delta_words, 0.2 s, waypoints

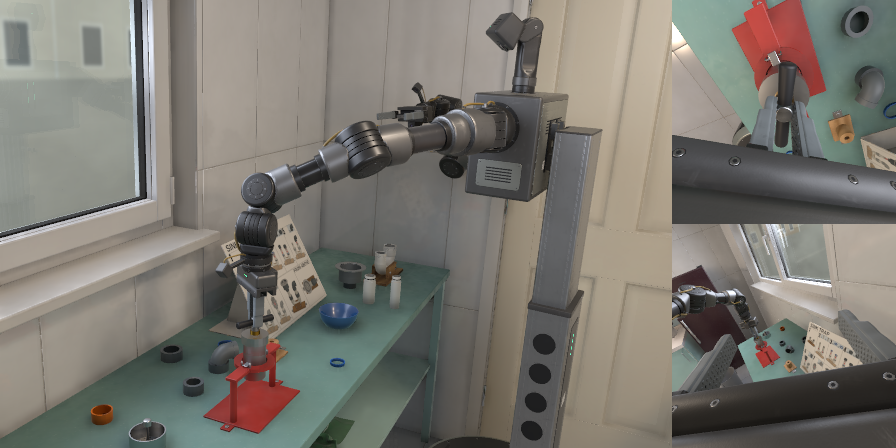R 189 170 2013, -77 7 -64, -63 9 77, 110. L -150 569 1308, 0 100 0, -51 0 86, 17. Camera 779, 1 25 97, 100 -5 0

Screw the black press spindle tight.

R right 0 L right 0 open 23
